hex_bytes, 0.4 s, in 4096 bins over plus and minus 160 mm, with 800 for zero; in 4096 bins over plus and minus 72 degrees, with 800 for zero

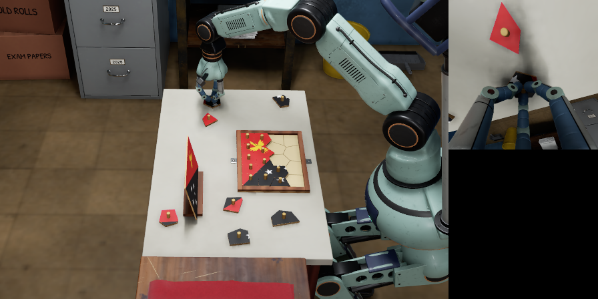R -22 1154 1576, 0 100 0, -63 0 78, 4, tips 0 -10 146, 9 5 146, -9 5 146. Base. Camera 1178, 1 66 75, 100 -1 0

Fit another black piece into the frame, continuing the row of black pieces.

80970E66A7FF801832FFF800800800800800800800800800800800800
